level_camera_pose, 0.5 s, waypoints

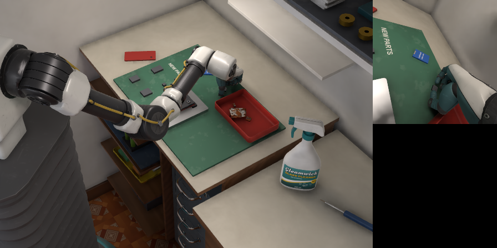R 116 1275 1354, 0 100 0, 31 0 95, 10, tips 17 29 107, 17 65 108, 7 43 74, -10 41 66, -21 39 60. Base. Camera 2172, -1 73 68, 100 1 0
R529819588500600500531500595010t500500500i500500500m500500500r500500500l500500500 B500500500

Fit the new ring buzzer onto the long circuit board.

R529819588500600500531500595002t500505500i500495500m499500499
